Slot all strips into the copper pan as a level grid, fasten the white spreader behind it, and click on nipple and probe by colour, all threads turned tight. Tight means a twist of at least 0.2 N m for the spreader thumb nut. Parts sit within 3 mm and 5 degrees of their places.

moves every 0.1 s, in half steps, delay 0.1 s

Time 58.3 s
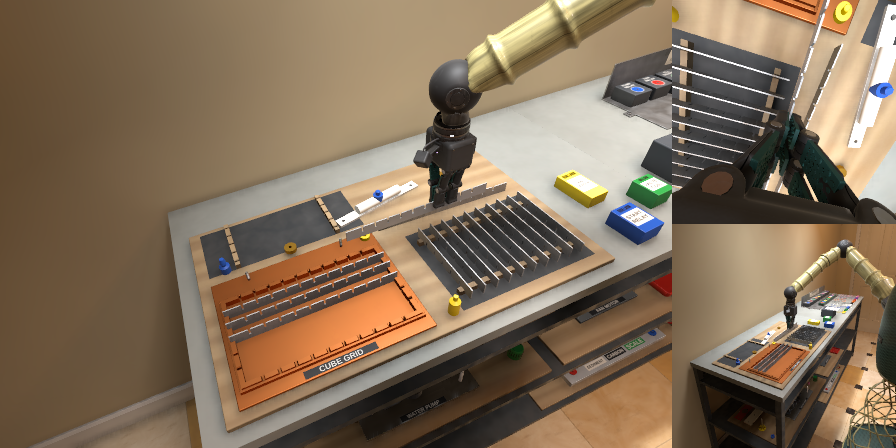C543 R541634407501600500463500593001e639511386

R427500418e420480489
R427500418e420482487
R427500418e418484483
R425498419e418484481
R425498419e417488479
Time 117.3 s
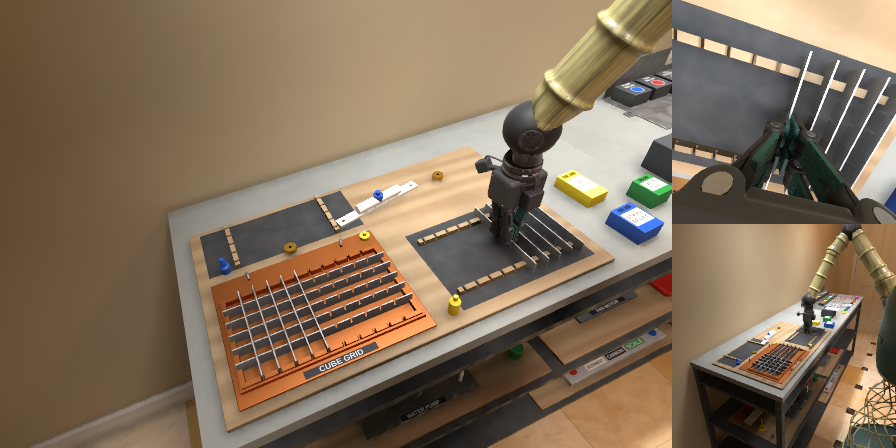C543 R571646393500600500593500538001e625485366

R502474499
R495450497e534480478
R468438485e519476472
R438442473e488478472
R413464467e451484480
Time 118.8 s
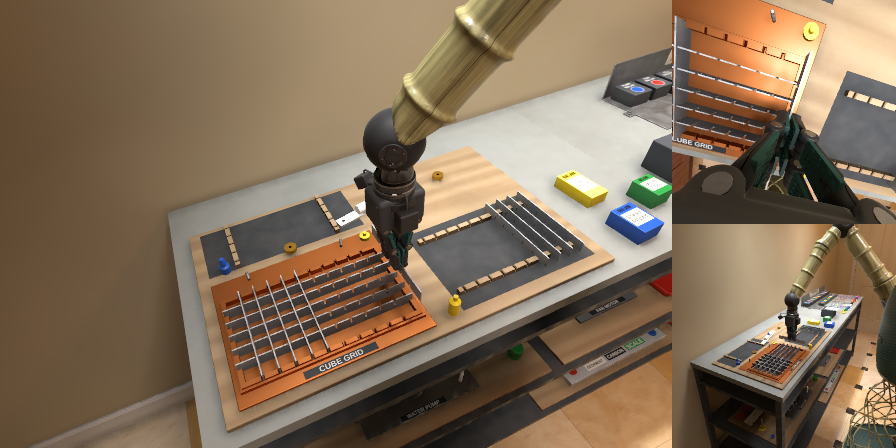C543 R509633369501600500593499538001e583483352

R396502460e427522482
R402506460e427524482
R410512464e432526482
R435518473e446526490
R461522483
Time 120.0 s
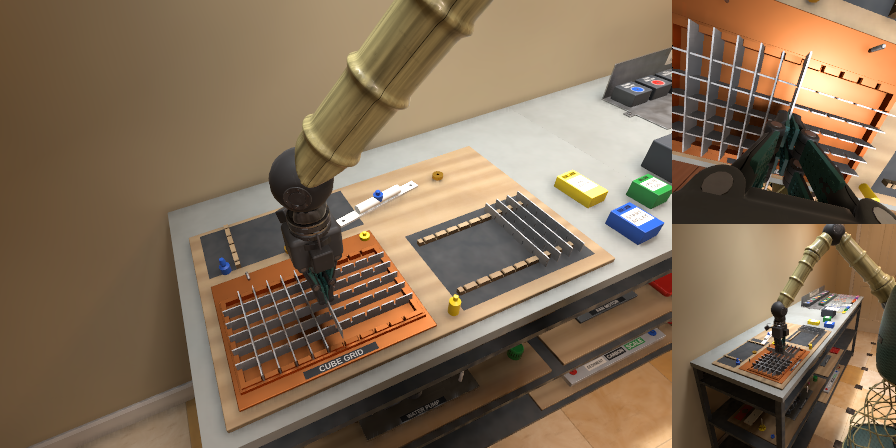C543 R482637359501600500593499538001e562491348

R501500502
hold
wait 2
R500504497
R502512499501500502500
R500526500504500502500
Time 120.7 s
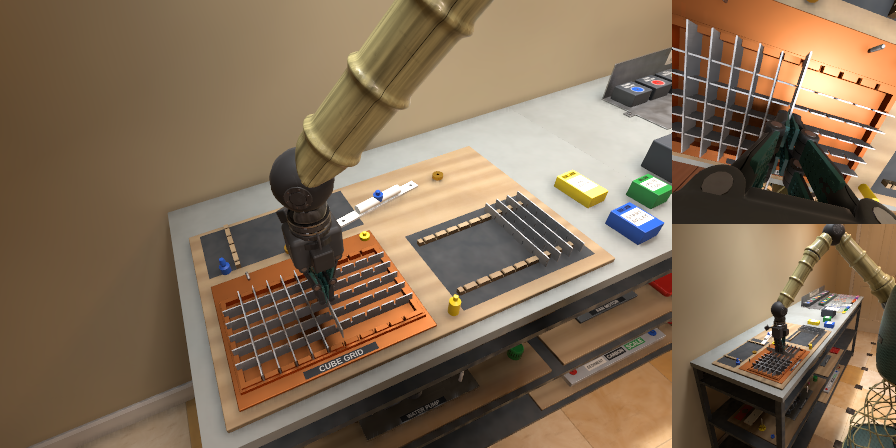C543 R482638359500600500593499538001e561491347

R499534498507498502500
R502524496
R502508496
R500508500497502500500
R500512503493502498500
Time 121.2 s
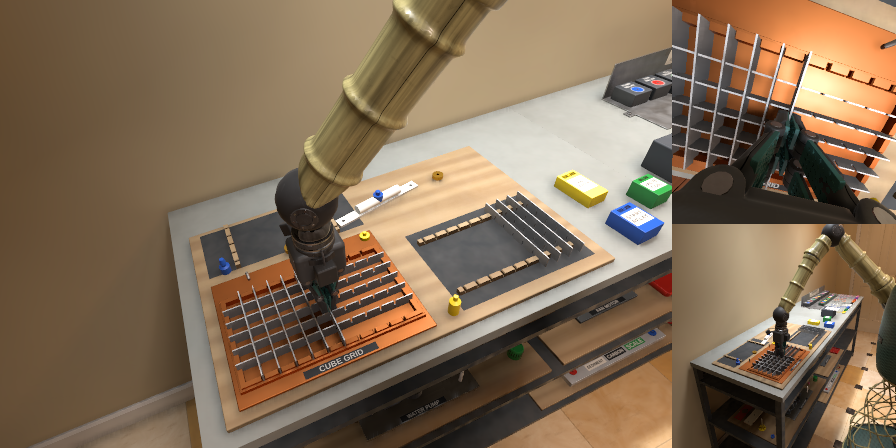C543 R482644358499600503592499538001e557493346

R500510503493500498500
hold
hold
hold
R502502499499500498510
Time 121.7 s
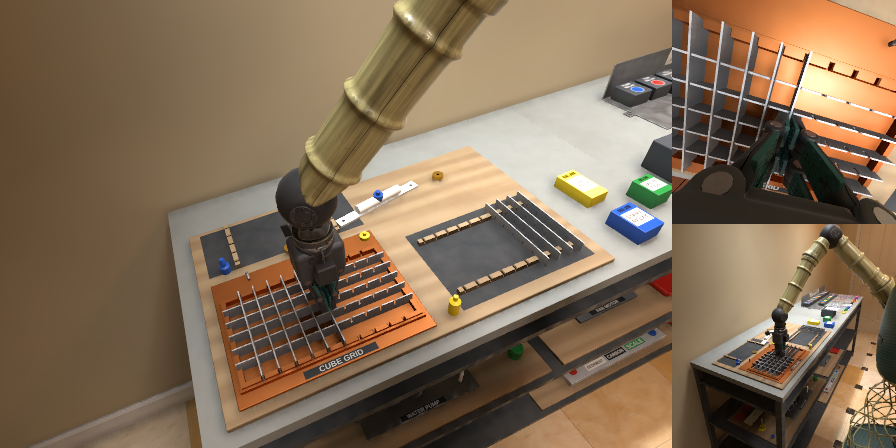C543 R482645359500600500592500538001e558495348

R502502499500500500507
hold
hold
R500496500
R504478502
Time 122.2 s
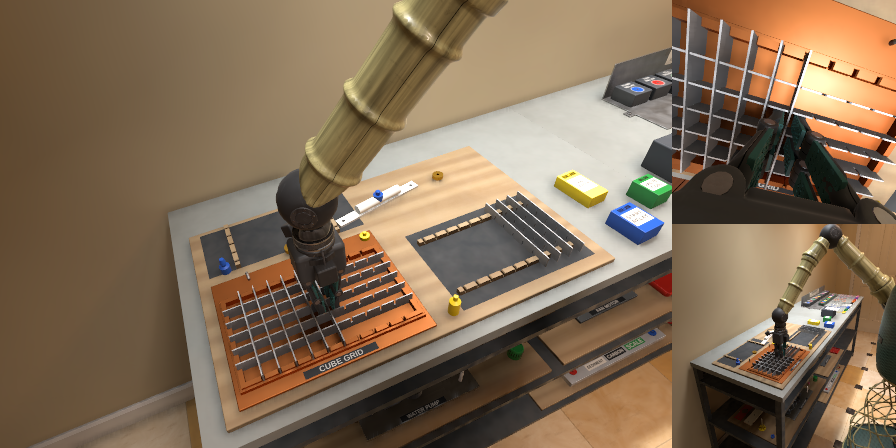C543 R482646359500600500592500538013e557495348

R514456504
R538444513e557466508
R564444526e578462515
R584460535e582466517
R594480538e579472519
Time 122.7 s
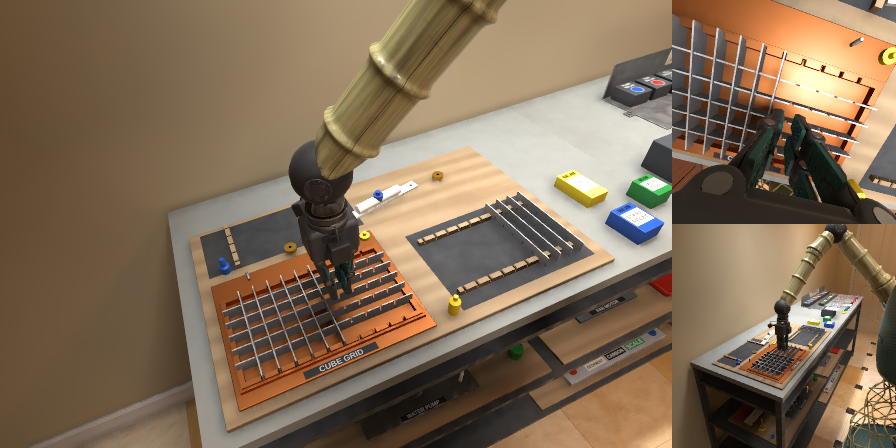C543 R490635362500600500592500538013e569487349

R595492539e573480521
R596498541e572484520
R598500540e572486520
R598500540e573488518
R597498538e575490514
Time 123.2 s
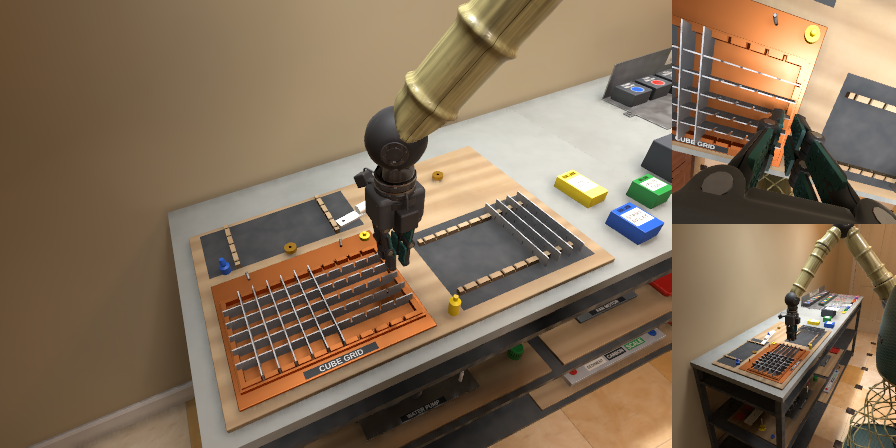C543 R519632373499600500592501538013e595481356

R598500537500500497500e576492512
R598500540e576492512
R596500541e577494510
R596500541e577496507
R598498540e581498505
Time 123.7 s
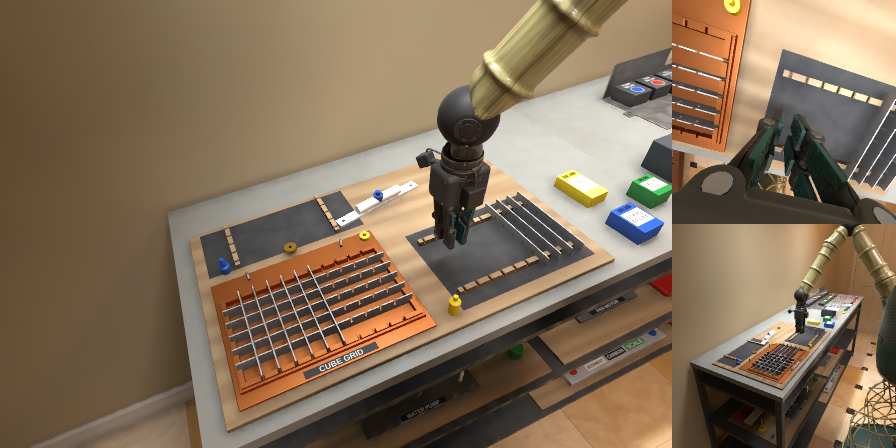C543 R546632384500600500592500538013e618479359

R598500540e579500503
R595506539e574504503
R590516539e563510506
R580526533e546512510
R553532522e517512515
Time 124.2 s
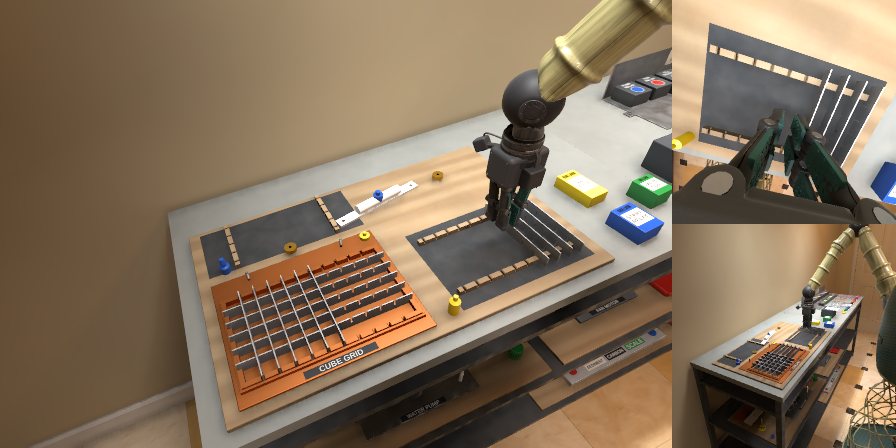C543 R572635394500600499592501538013e638482361

R524532511e493510513
R508520504e486506508
hold
R500498500
hold
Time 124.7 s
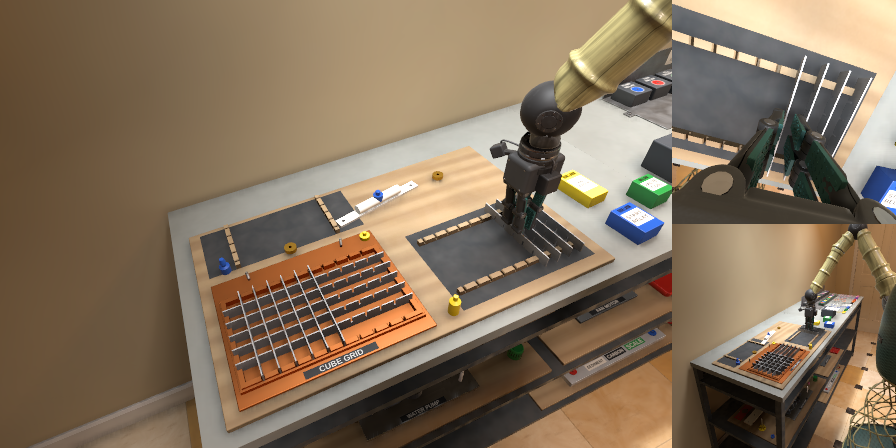C543 R578640396500600499592500538013e638483363

hold
hold
R499498498
hold
hold
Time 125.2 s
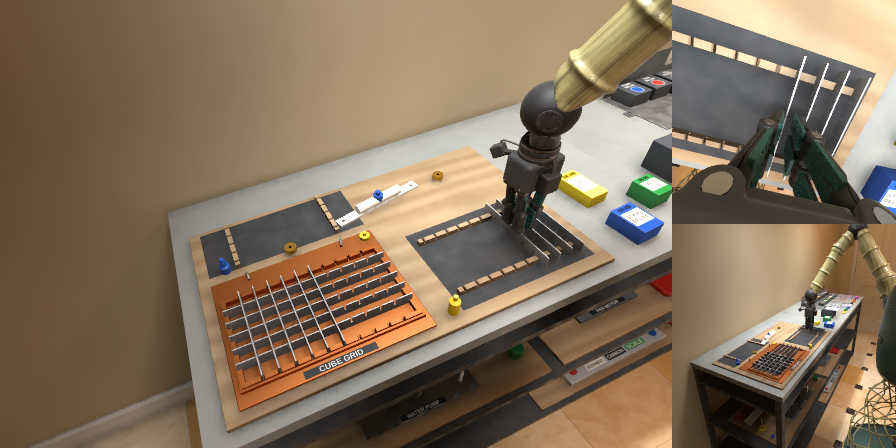C543 R578640396500600500592500538013e637483363

R499500498
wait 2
R499516498
R499532498
R499532498
R500518500
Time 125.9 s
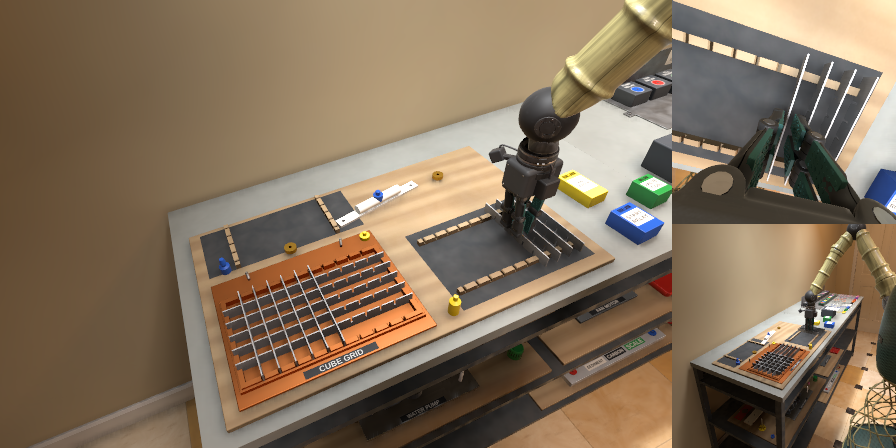C543 R578645396501600500592500538013e633485366

R500506500
hold
R499500498
R499500498500502500487
hold
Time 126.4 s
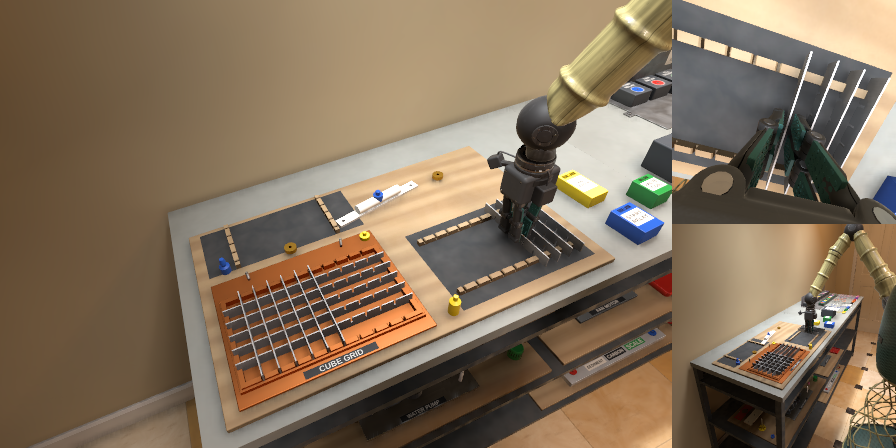C543 R577646396500600500592500538013e632486366

hold
hold
R499494498
R499474498e524490489
R495450497e537482476
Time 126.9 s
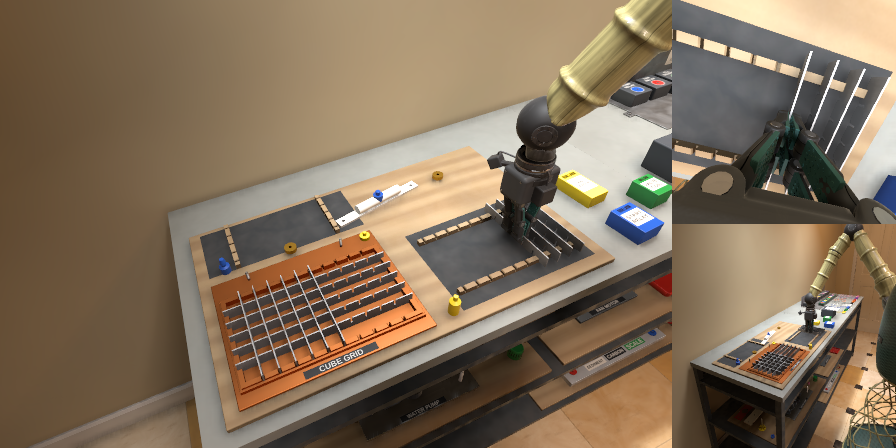C543 R578646396501600500593500538001e633485365

R469438486e520476471
R438442473e486476473
R413464464e449482481
R402486460e427492494
R398496458e416498498
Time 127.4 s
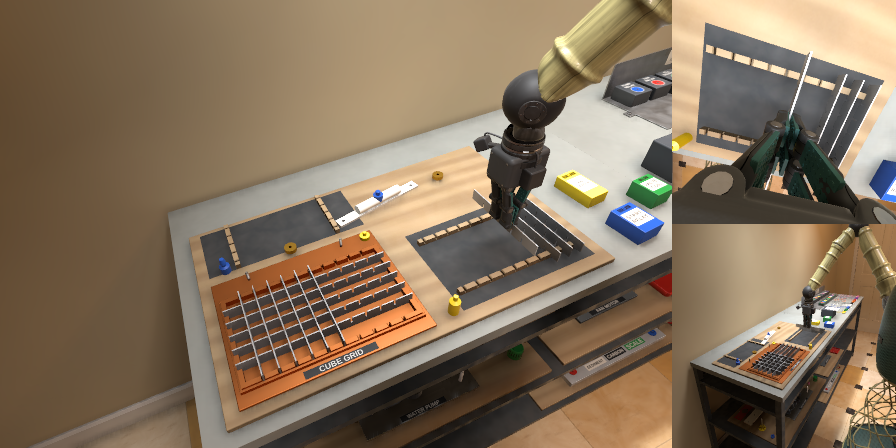C543 R563633390501600500593499537001e626479359

R398500458e418502496
R397500457500498503500e418504493
R395500458e418506493
R395500458e419508491
R395500458e422510488
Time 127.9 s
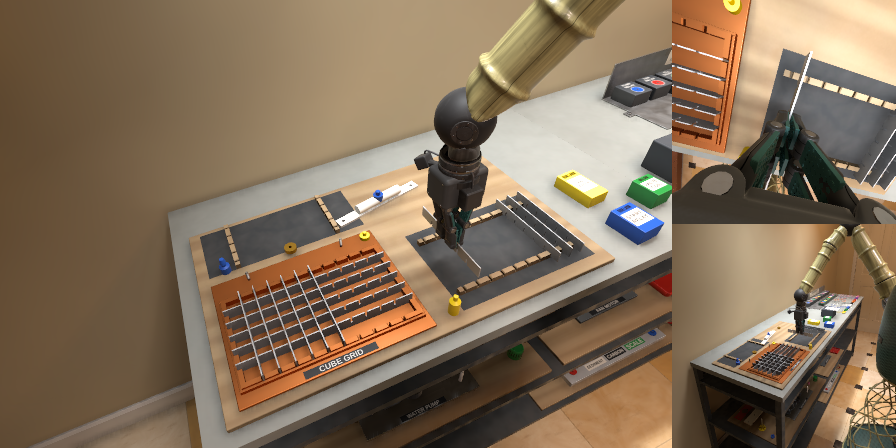C543 R535633379501600500593499538001e602480357

R398500458e423512487
R398500458e423514487
R396500460e424518484
R396502460e424520481
R402506460e427522482
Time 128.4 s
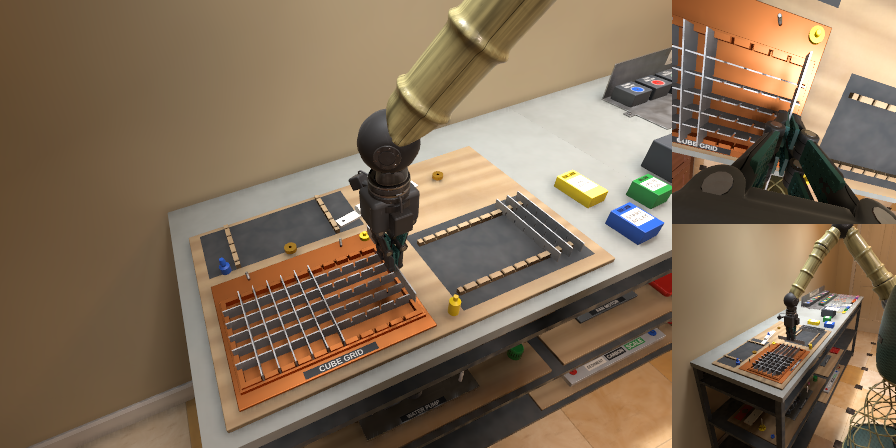C543 R507633368501600500593499538001e580484352

R410510464e431524484
R433518474e444524491
R459522484e461522495
R482514494e482512499
R498504497500500500500e494504502
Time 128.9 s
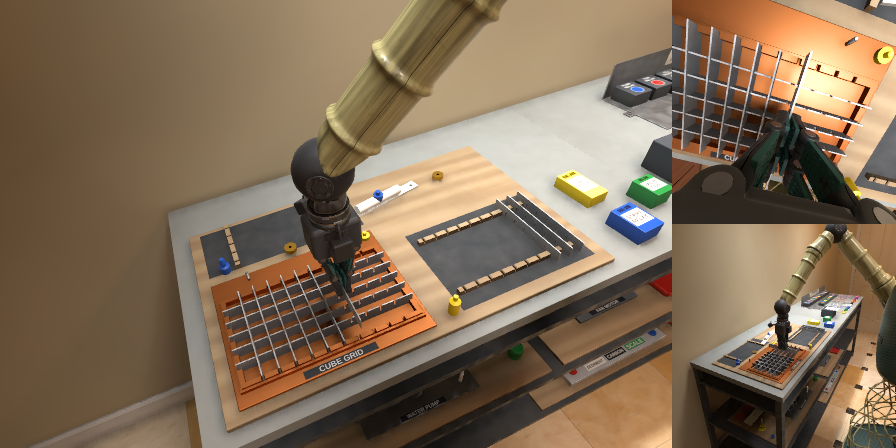C543 R488637361501600500593499538001e566489349

hold
hold
R500500500
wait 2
R501500502
hold
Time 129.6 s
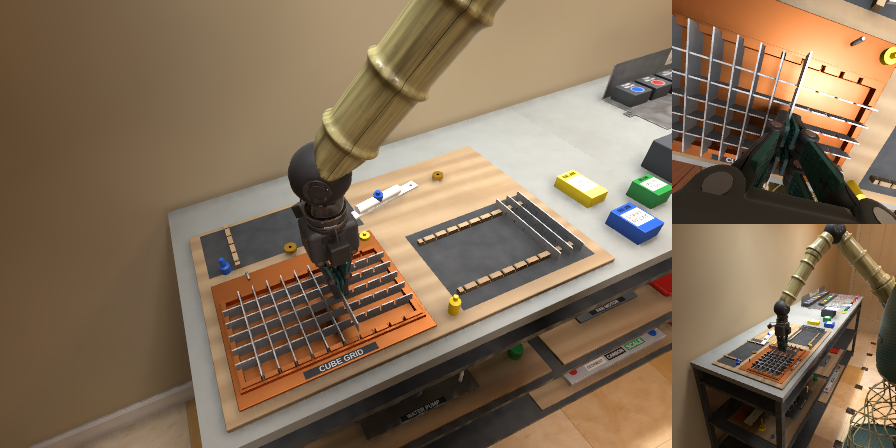C543 R488637361501600500592499538001e566489350

hold
R502498499
hold
R500502500
R500508500501500502500
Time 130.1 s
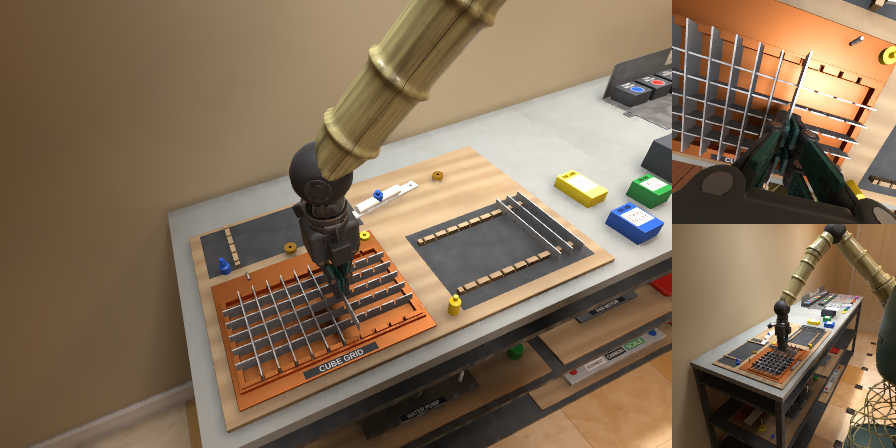C543 R489637361501600500593499538001e567489350

R500518500502500503500
R500530500505500503500
R500530497
R499516496503500500500
R502508499500500500500
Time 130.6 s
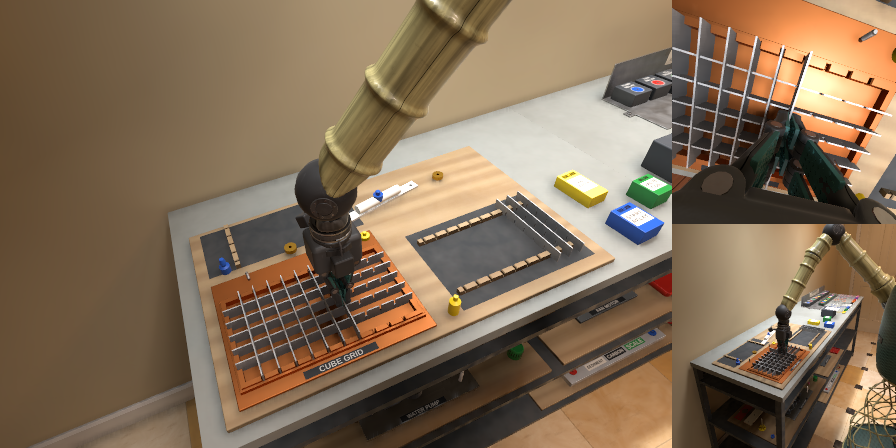C543 R488644361499600503593500538001e562491347

R501510502496500498500
R500512503493500498500
hold
hold
hold
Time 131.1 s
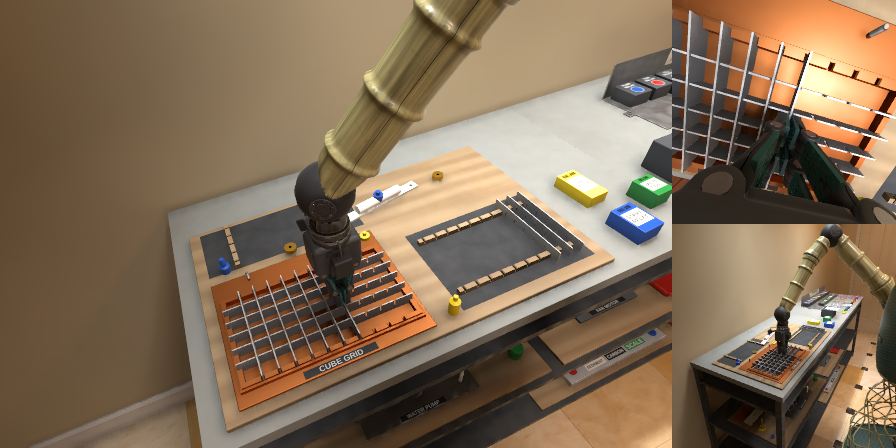C543 R489646361500600500592500538001e562493351

hold
R500500500500500500510
R500500500500500500507
hold
hold
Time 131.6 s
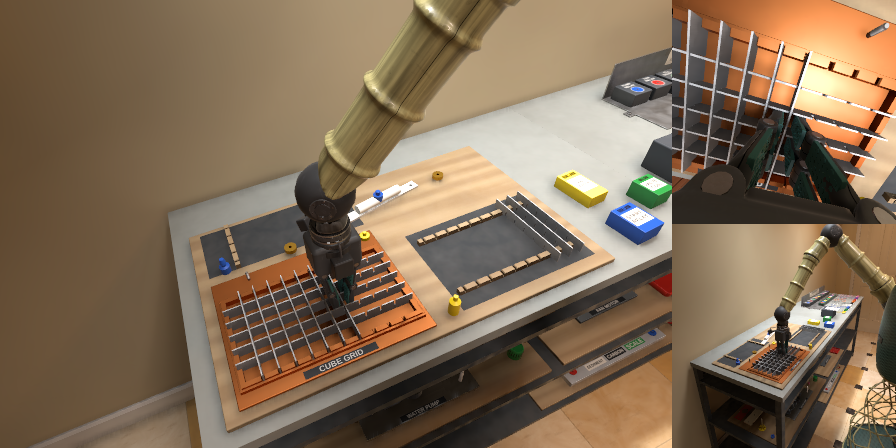C543 R489646361500600500592500538013e562493351

R502496499
R504478499
R514456504
R538444516e559466504
R564446526e580462511
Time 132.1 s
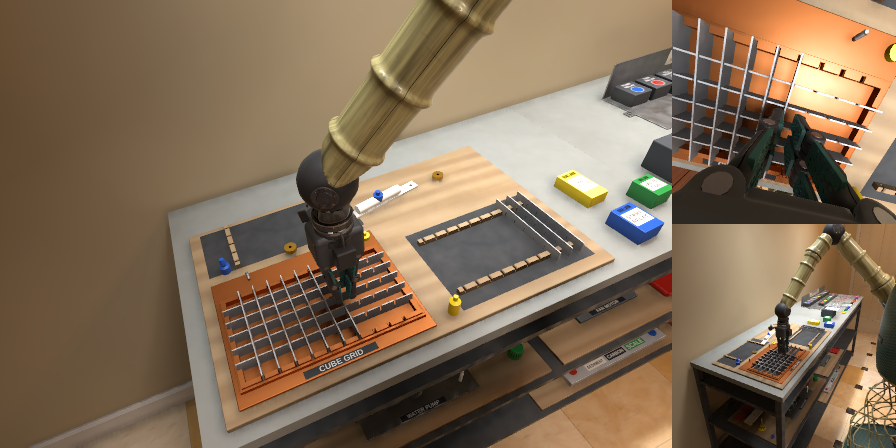C543 R491639362500600500592500538013e566490350

R583462534e585466514
R594480538e582474517
R598492540e578480517
R598498540e575484517
R598500540e575488517
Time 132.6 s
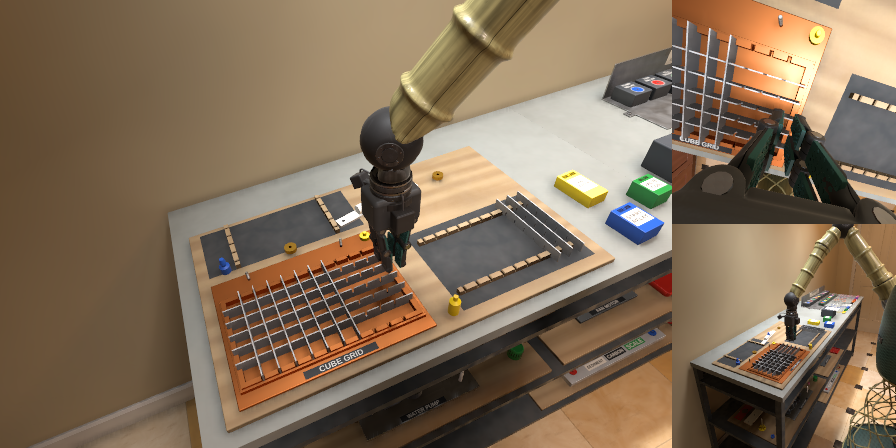C543 R515632371500600500592501538013e588482354

R598500540e575490514
R598500540e574492513
R598500540e576494512
R598500540e579496509
R598500540e579498506
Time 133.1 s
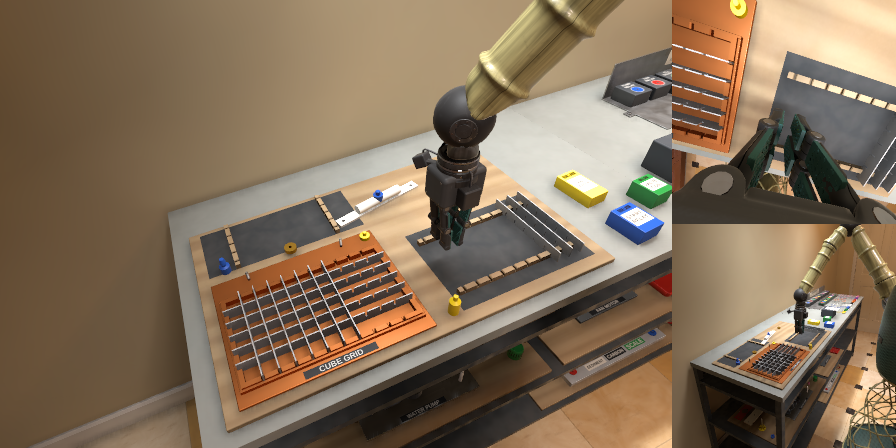C543 R545632383499600499592501538013e615480359

R596498541e581498505
R596498541e579500503
R596502541e578504502
R598506540e574508500
R591516537e561510503
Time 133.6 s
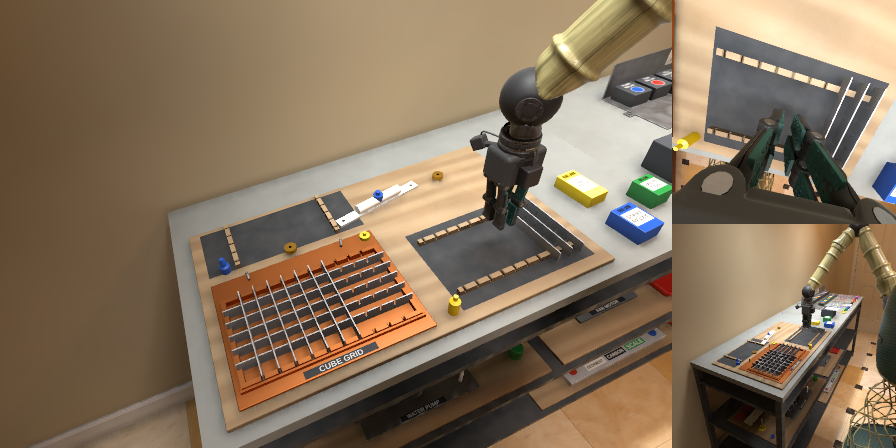C543 R569633392499600499592501538013e634480360

R579526532503500498500e545514508
R553534522
R526532513
R509518505
hold
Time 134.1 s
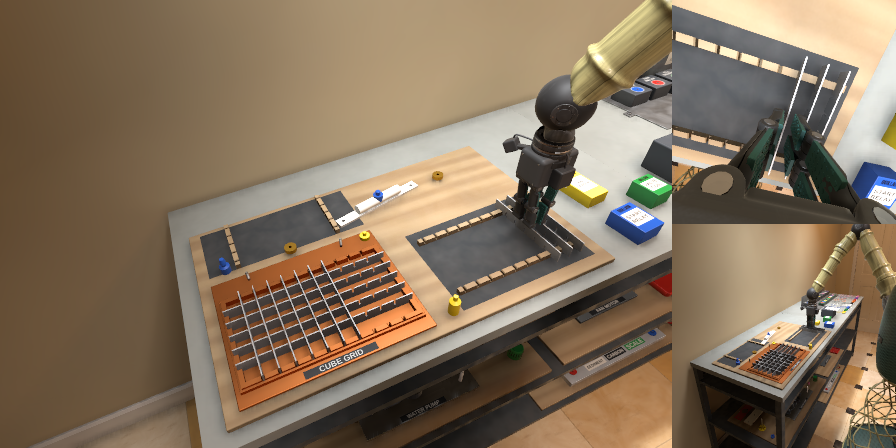C543 R584640398500600500592500538013e644484363

hold
R500500500
hold
hold
R497498500
